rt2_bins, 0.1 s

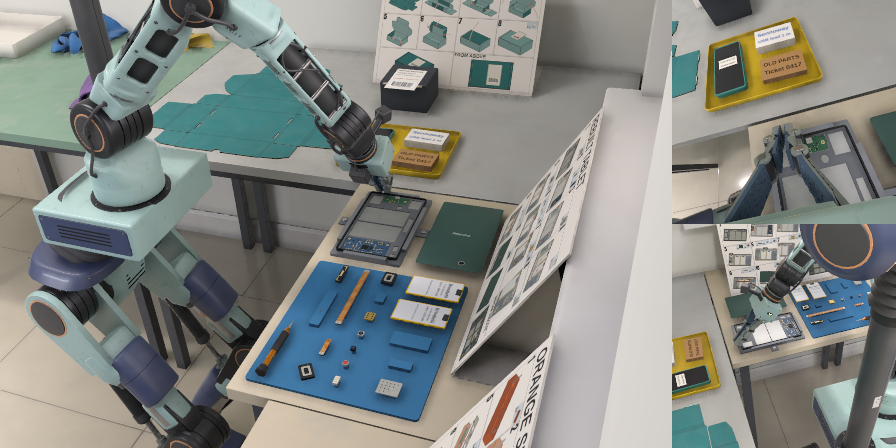R 425 287 815, -1 61 -80, 100 0 -1, 5. Base. Camera 889 -959 1642, -35 75 -57, 93 37 -8

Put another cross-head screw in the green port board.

0 128 127 129 128 128 128 241 128 128 128
